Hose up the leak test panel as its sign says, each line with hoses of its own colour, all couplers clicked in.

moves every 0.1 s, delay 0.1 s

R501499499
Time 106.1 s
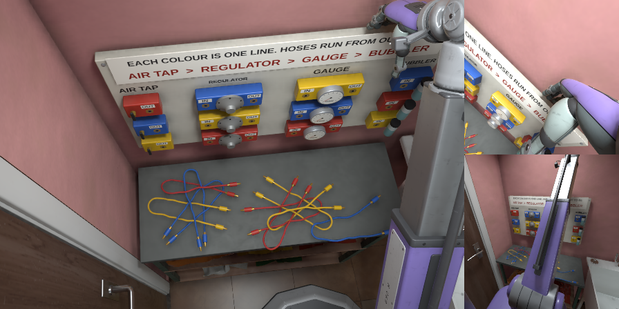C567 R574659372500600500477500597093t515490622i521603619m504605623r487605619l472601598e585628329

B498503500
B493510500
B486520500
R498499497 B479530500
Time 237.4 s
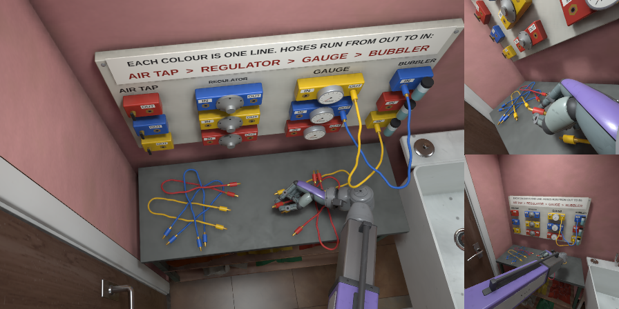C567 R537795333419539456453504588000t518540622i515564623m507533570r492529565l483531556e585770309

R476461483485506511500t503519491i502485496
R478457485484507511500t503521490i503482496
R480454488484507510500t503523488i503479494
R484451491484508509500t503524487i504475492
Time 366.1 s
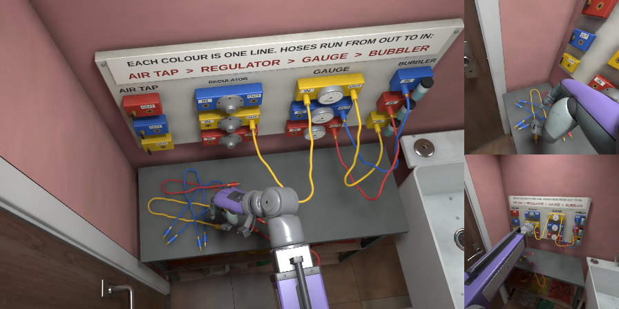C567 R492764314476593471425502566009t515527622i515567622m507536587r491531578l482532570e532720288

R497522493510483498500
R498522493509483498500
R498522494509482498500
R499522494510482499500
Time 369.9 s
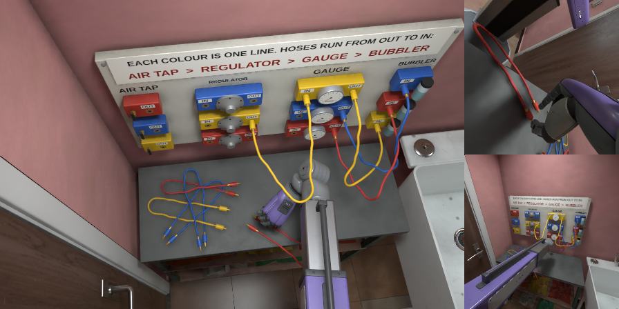C567 R528808328459589520458501409009t515527622i515567622m507536587r491531578l482532570e556755321

R494513496503508499500
R493515498502506499500
R493515500502504499500
R495514502
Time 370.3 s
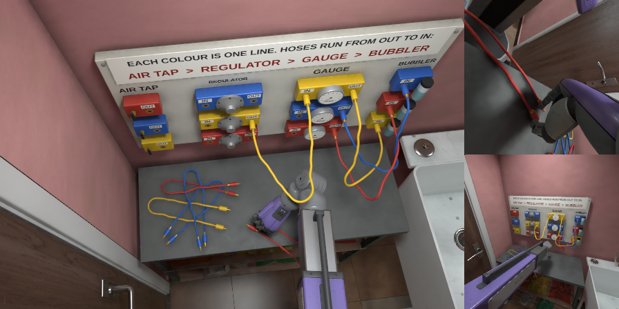C567 R525814327462589526450504414009t515527622i515567622m507536587r491531578l482532570e554759316

R496511502
R498506501
hold
hold
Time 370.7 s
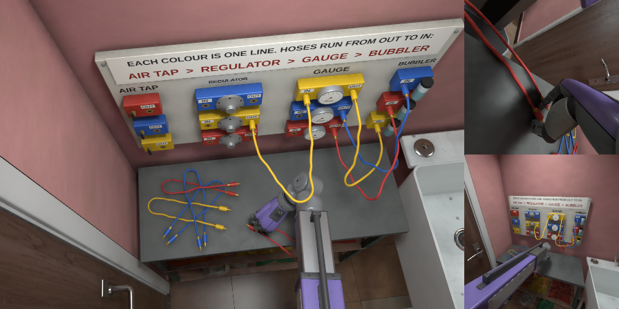C567 R524817328463589527449505414009t515527622i515566622m507536587r491531578l482532570e553763316

Rt500503500i500503500
Rt500504500i500501500
Rt500504501i500502501
Rt500504500
Rt500505500i500501500
Rt500505500i500498500
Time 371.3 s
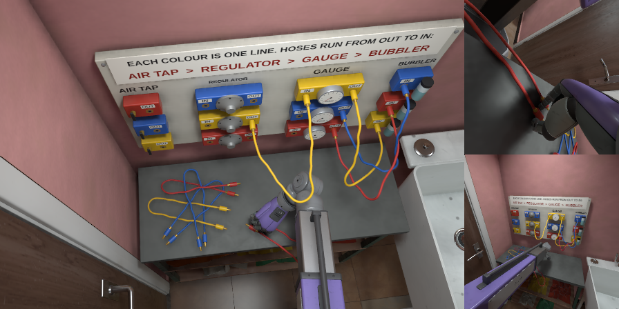C567 R524817328463589527449505414005t515531622i515566623m507536587r491531578l482532570e553763316

Rt500505500
Rt500504500i500499500
Rt501505500i501497500
Rt501505499i501495499
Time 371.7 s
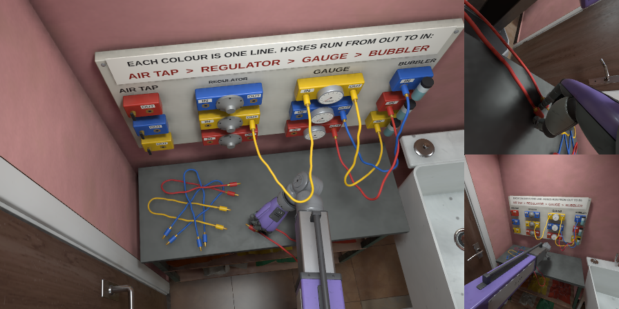C567 R524817328463589527449505414000t514536622i515565623m507536587r491531578l482532570e553763316

Rt502506499
Rt502504499i501496499
Rt502506497i501495499m500500499r500500499
Rt503516493i502484497m500498496r500499496l501499497
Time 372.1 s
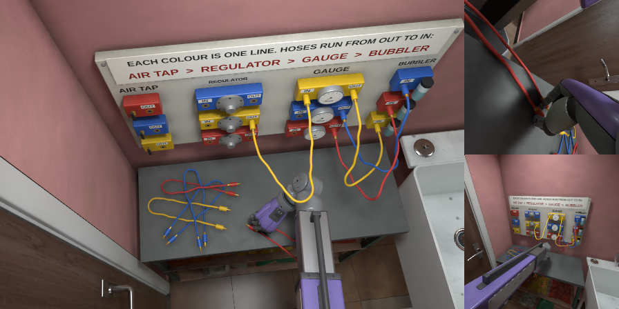C567 R524817328463589527449505414000t514538622i515565622m507537587r491531578l482532570e553763316

Rt504525487i504474492m500498496l502499496
Rt503525487i505472490m500498496r500499496
Ri505472490m500498496r500499496l502500496
R500502502m500498496r500499496l501499496
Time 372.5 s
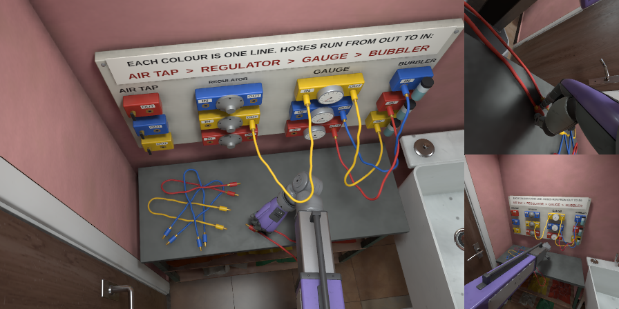C567 R523817328462589527449505414000t515541621i515564622m507536585r492530575l483531567e553763316

R501500502501500500500i505472490m500498496r500499496l501499496
R501497501501500501500m500498496r500499496l501499496
R501492500502500502500i505471490m500498496r500499496l501500497
R501485499503500504500t502518493i503479494m500499496r500499496l501500497
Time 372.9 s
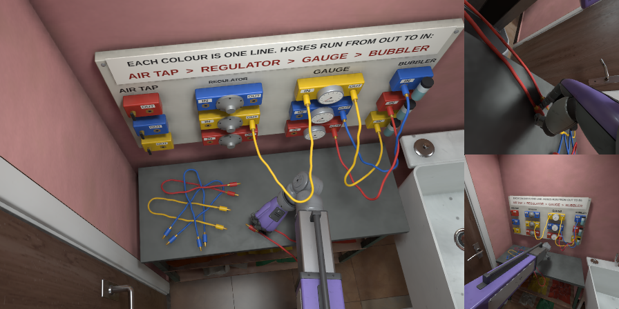C567 R523816328462588527449505414000t514540621i516564622m506535582r492529570l483530561e553763316

R501480499503500505500t501510496i502488497m500499496r500499496
R501477499503500505500m500499496r500500496l500501498
R501481500503500504500t502512495m500499496
R501489499m500499496
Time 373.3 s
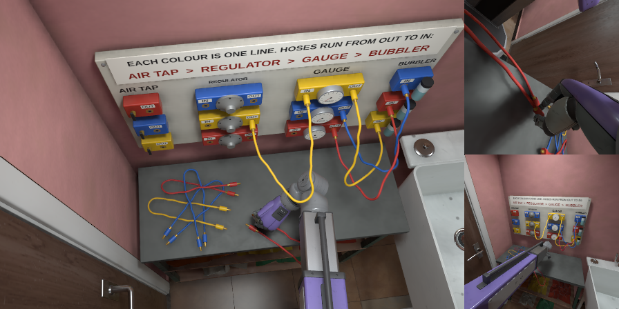C567 R523809328457585531449505414000t514539622i516564622m506534578r492528566l484530558e555758314

Rt501512496m500499496r500501497
Rm501499496
Rm501499496
hold
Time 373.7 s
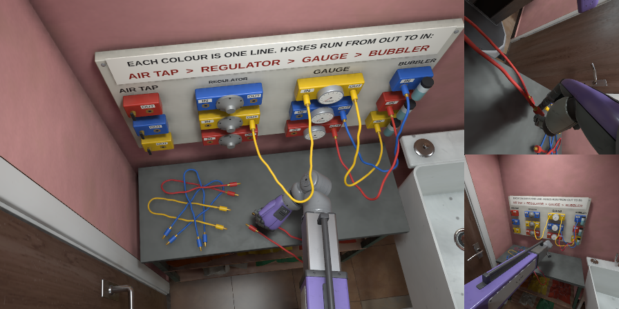C567 R524807328455584532449505414000t514539622i516564622m507533573r492529564l483531557e556756313

R500500500
R500500504504501497500
R500499507508502494500
R499499510511502491500
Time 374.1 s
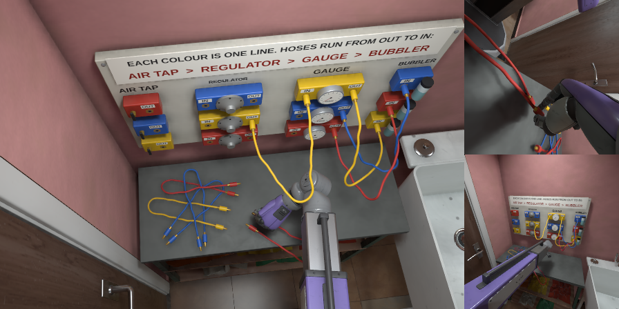C567 R524807329457584534448507415000t514539622i516563622m507532571r492529564l483531556e556755313

R498499513513503489500
R499498514515503487500
R499498514515503485500t502515494i502485496
R499498513514503484500t503518492i503482495
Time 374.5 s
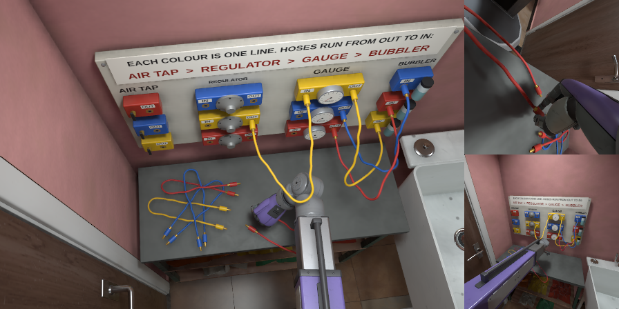C567 R524807335471582549448529420000t514539622i516563622m507532571r492529564l483531556e550751309

R499497513513503484500t503520491i503479494
R499496512512503484500t504523489i504476492
R499496511511502484500t504525488i504474491
R499497511511502483500t504526487i504472490
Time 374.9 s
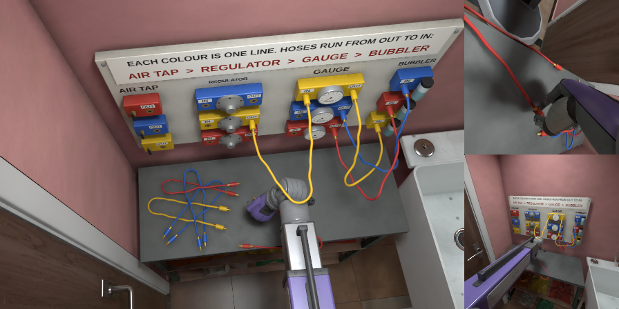C567 R524806341491576564455554429000t514539622i517563622m507532571r492529564l483531556e540747305

R499497511512503483500
R499496510512503483500i503473490
R500495510512503483500
R501494510513502484500
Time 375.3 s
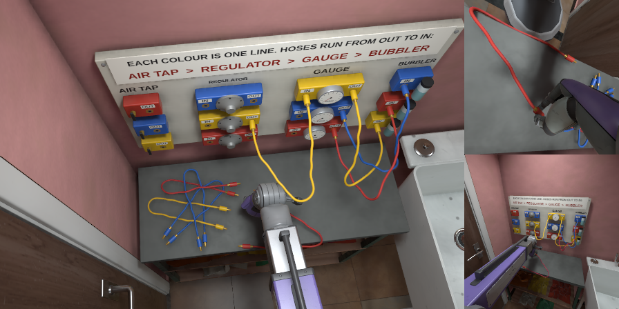C567 R524804346510565575468574440000t514540622i516563622m507532571r492529564l483531556e529746302

R502494509513502485500
R502493508513502485500
R503492508514502485500
R504490509515502485500
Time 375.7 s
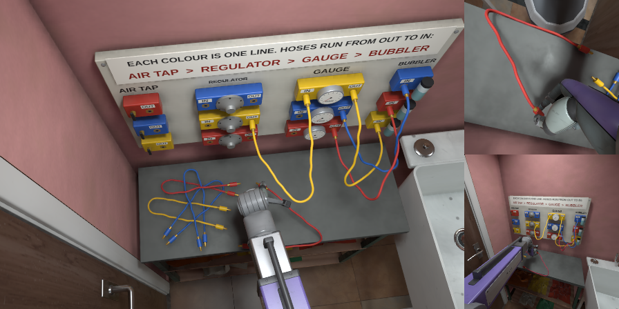C567 R525801351525547584484588455000t514539622i516562622m507532571r492529564l483531556e520749298

R506488508515501486500
R507485507515501486500
R510481506516502487500
R512476506516503487500
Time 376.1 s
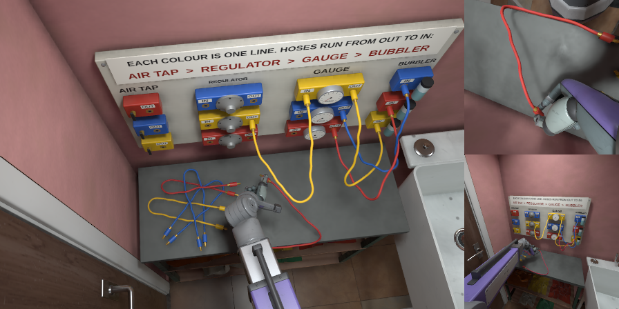C567 R527796354534523591503597474000t514539622i516562622m507532571r492529564l483531556e514752294

R515472505516504487500
R518467504515507488500t505526486
R521464504515509489500
R523462506514512491500
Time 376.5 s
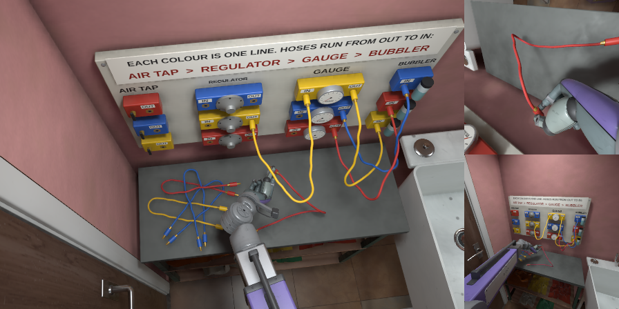C567 R533784357541497591520598495000t514539622i516562622m507532571r492529564l483531556e512753291

R522464507512515493500
R520466510510518494500
R516470512508519495500
R510476515507519496500
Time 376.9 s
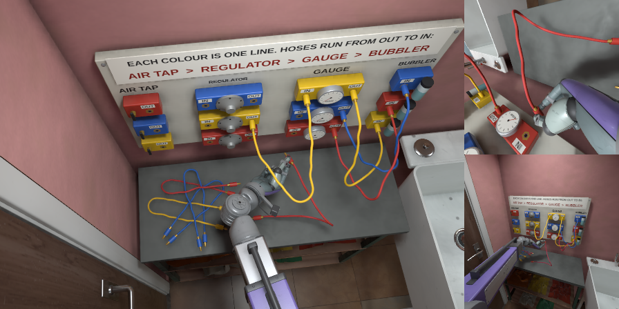C567 R542769359556477579530595506000t514540622i516563622m507532571r492529564l483531556e511750297

R505481516506518497500
R501486515504515498500
R500489513503511498500
R500494507501507499500
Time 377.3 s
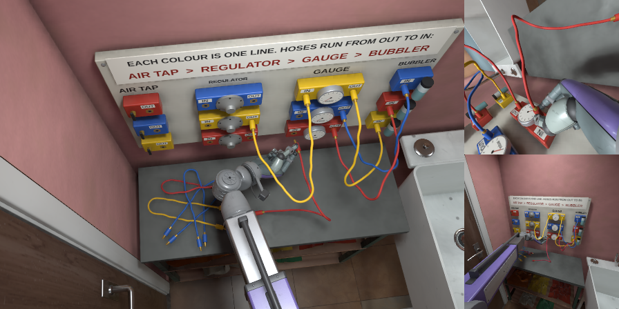C567 R545760365572469562536593505000t515540622i516563622m507532571r492529564l483531556e505747312

hold
R501499499t504522489i503476492
Rt503514494i502485496m500500499l501500500
Rt502511496i502489498
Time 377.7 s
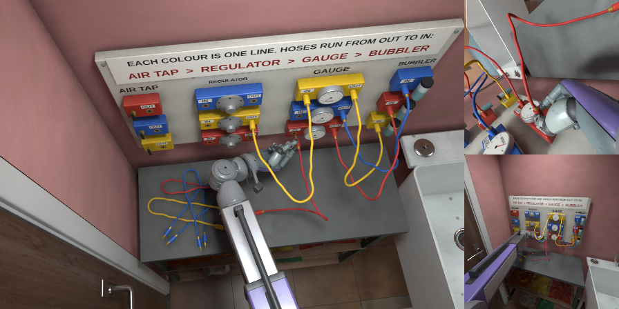C567 R545759367576468557537593503000t515539622i516563622m507532570r492529564l483531556e503747317

hold
Rl500500501
Rt500512495
hold
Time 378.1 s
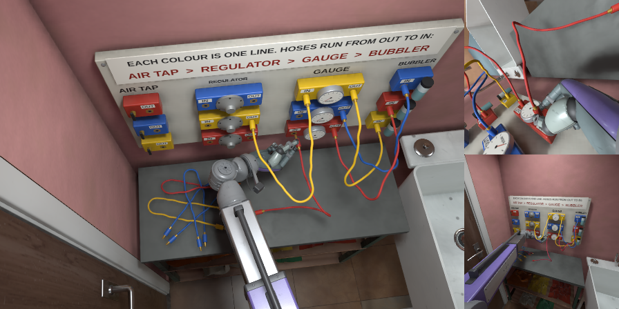C567 R545759367576468557537593503000t516538622i516563622m507532570r492529564l483531556e503747317

hold
hold
hold
hold
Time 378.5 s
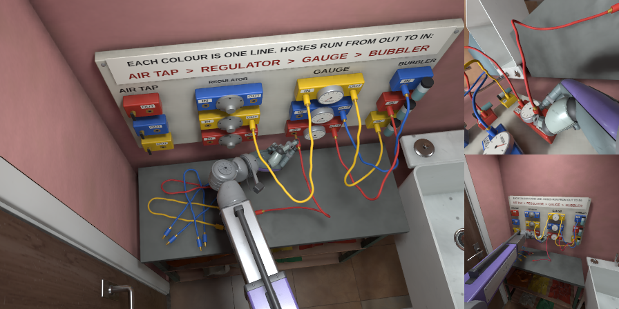C567 R545759367576468557537593503000t516538622i516563622m507532570r492529564l483531556e503747317

Rt499512495
hold
hold
hold
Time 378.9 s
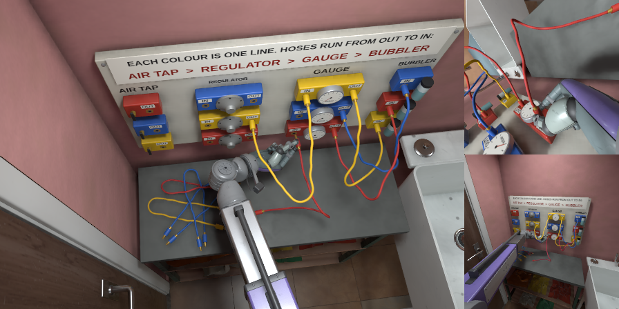C567 R545759367576468557537593503000t516538622i516563622m507532570r492529564l483531556e503747317

hold
R502505504
R503509508
R502508508
R500502505
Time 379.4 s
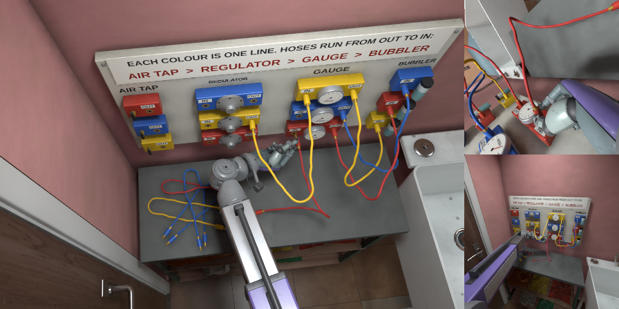C567 R546761368576468557537593503000t516538622i516563622m507532570r492529564l483531556e504748319

R497499502
R496498500
R496498501t499515494i502486496
R498498502t499518492i502483495
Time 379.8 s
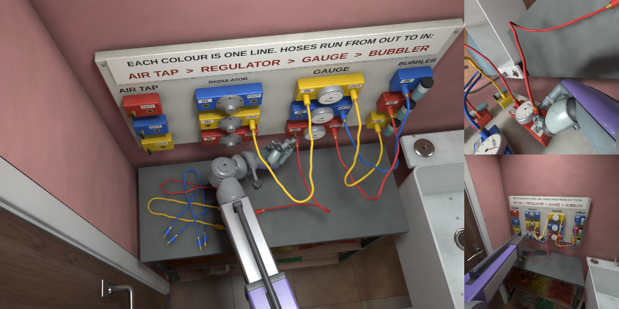C567 R545762370576468557537593503000t516538622i516563622m507532570r492529564l483531556e503749320

R499499502t500520491i503479494
Rt500522489i503476492
Rt501524488i504474491
Rt502526487i505473490
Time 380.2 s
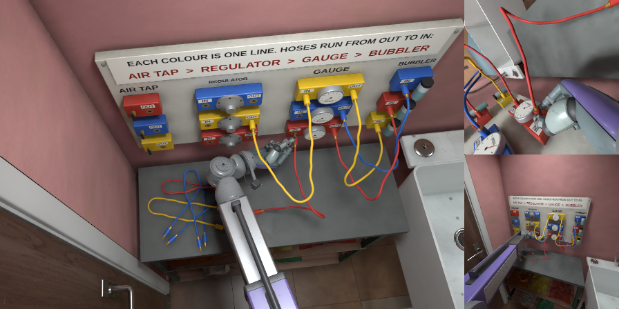C567 R544762370576468556537593503000t515539622i516562622m507532570r492529564l483531556e502749320

hold
hold
hold
hold
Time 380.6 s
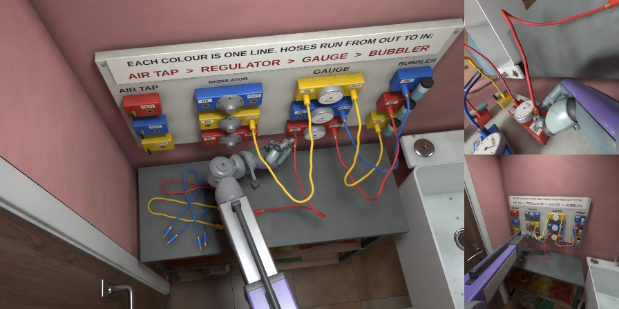C567 R544762370576468556537593503000t515539622i516562622m507532570r492529564l483531556e502749320

hold
hold
hold
hold
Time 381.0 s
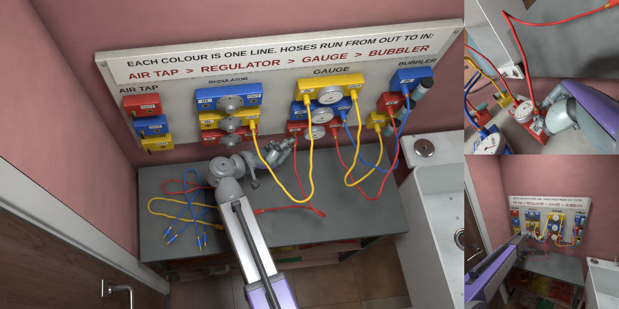C567 R544762370576468556537593503000t515539622i516562622m507532570r492529564l483531556e502749320

R501498499
R502499496
R503500496
R504501498t500519492i503481494l501500500
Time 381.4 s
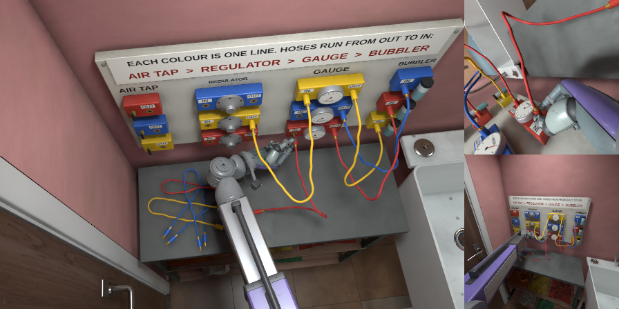C567 R544762369576468557537593503000t514539622i516562622m507532570r492529564l483531556e502749320

R503501501t499511495i502489497
R501500502
R498499502t500511496
R496499501t500513495i502486496
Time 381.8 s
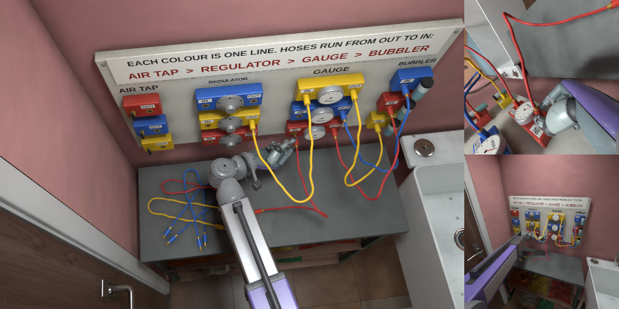C567 R545762370576468557537593503000t514539622i516563622m507532570r492529564l483531556e503750320

R496499502t500515494i502483495
Rt501519492i502481494
R499499502t502521490i503478493
Rt502524489i504476492
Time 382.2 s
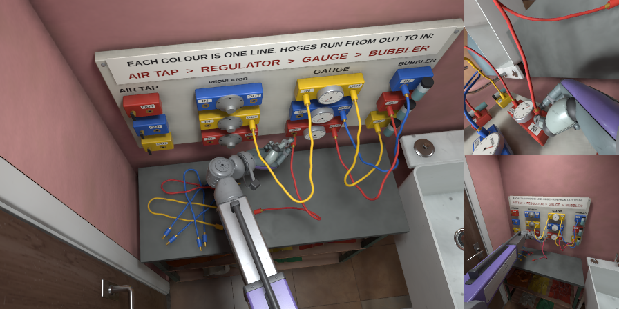C567 R543762370576468556537593503000t513539622i516562622m507532570r492529564l483531556e501750320

Rt503526487i505473490
hold
hold
hold
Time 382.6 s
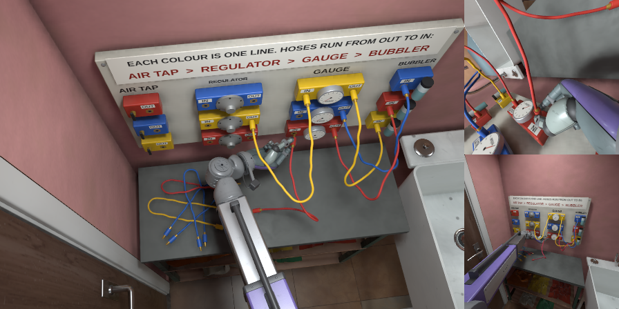C567 R543762370576468556537593503000t513539622i516562622m507532570r492529564l483531556e501750320

hold
hold
hold
hold
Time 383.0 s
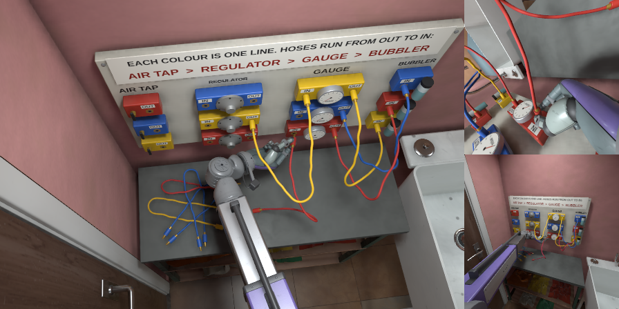C567 R543762370576468556537593503000t513539622i516562622m507532570r492529564l483531556e501750320

R501499499
R501499496
R503499496
R504499497t504523489i504477492
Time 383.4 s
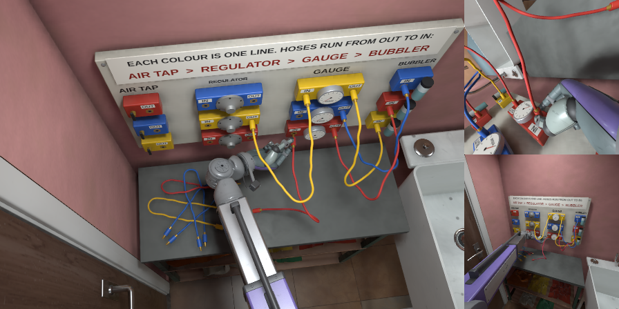C567 R543762369576468557537593503000t512539622i516562622m507532570r492529564l483531556e501750320

R503499500t504515494i503485496
R500499502t503511496i502489497
R497498501
R496498500
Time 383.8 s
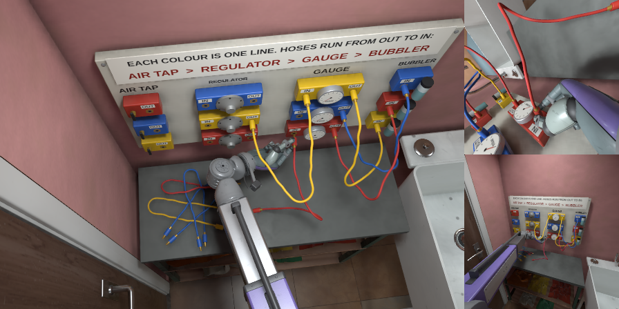C567 R544762369576468557537593503000t514539622i516563622m507532570r492529564l483531556e502750320

R497498500
R498499502
hold
Rt501514495i502485496
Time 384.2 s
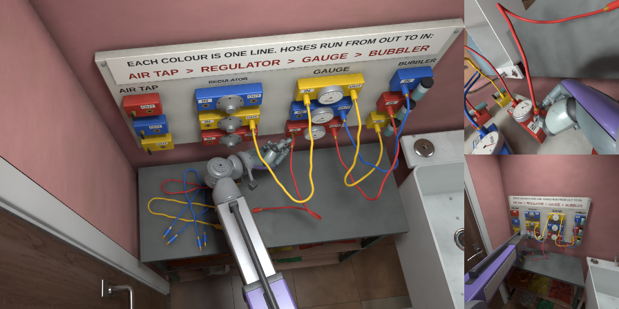C567 R542762370576468557537593503000t515539622i516563622m507532570r492529564l483531556e500749320

Rt501517493i502482495
Rt502519492i503479494
Rt502521490i503476492
Rt503524488i504473490
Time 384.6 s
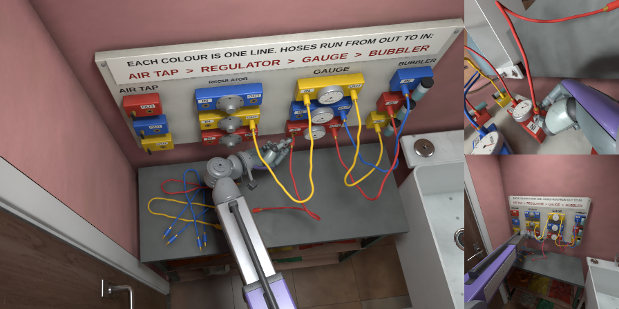C567 R542762370576468557537593503000t515539622i517563622m507532570r492529564l483531556e500749320

Rt503525487i505473490
hold
R503498501499496500500t504532482i506466485l500500501
R506498501497490499500t505533481i507464484
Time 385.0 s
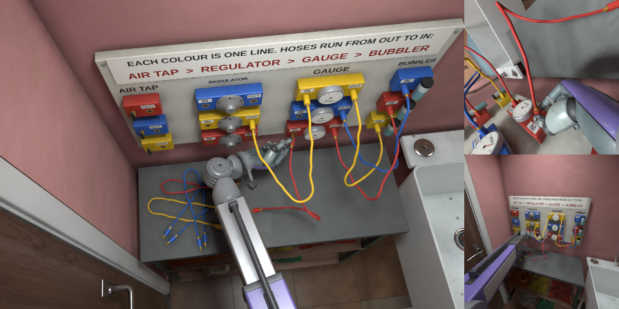C567 R542762370576468557537593503000t515539622i516562622m507532570r492529564l483531556e500749320

R509497502495485499500t505534480i507464483
R509497502494483499500l501500501
R507496504495487499500
R503496508497493500500
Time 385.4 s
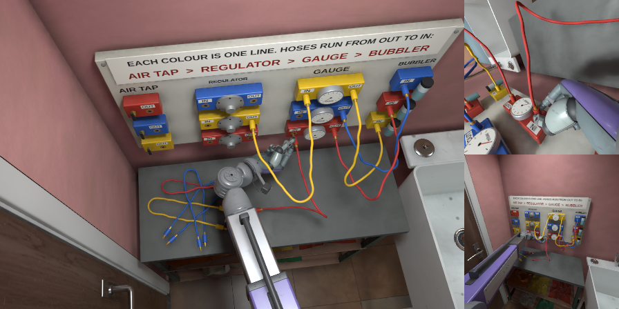C567 R544762370563472572537593504000t516540622i516562622m507532570r492529564l483531556e507748313

R501496511499497500500
R499496514t505534479i507464484
R498495515
R498495512
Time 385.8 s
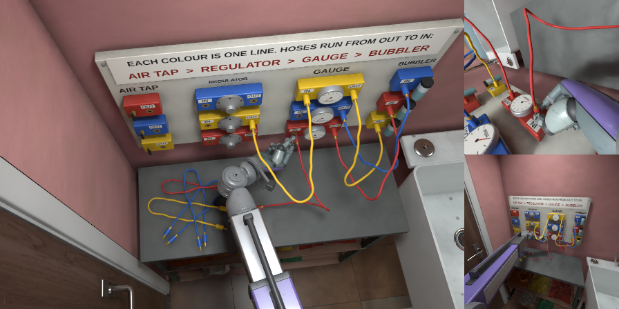C567 R544761372561473575537593503000t517542621i516564623m507532570r492529564l483531556e509746312

R499494510
R499494510
R499495510
R500498510
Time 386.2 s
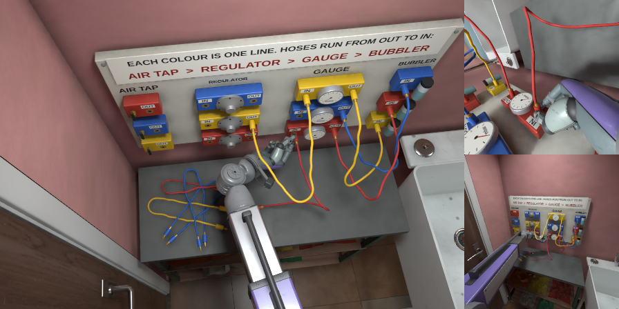C567 R544761373561474575537593503000t518545620i516567623m507532570r492529564l483531556e508746314

hold
hold
hold
hold
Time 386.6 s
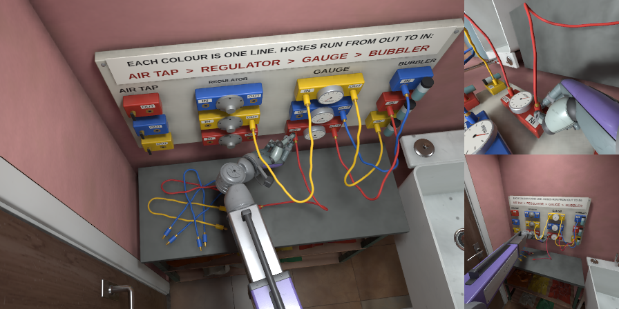C567 R544761374561473575537593503000t518545620i516567623m507532570r492529564l483531556e508746315

hold
R501499504
R501499501
R501500499
R501500497
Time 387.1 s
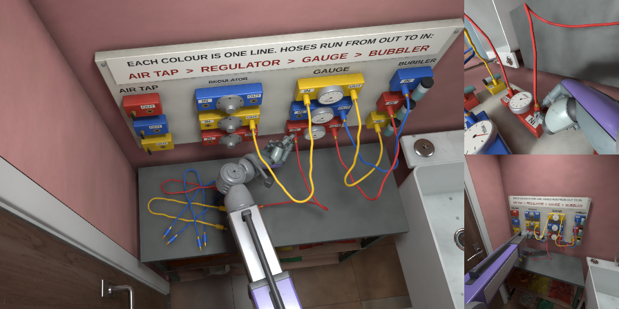C567 R544761374561473575537593503000t518544620i516567623m507532570r492529564l483531556e508746314

R501500497
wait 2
R501499499t503525486i505470490
R501500500t501509496i502490498r500500499
Rt500499500i499500500r500500499l500500499
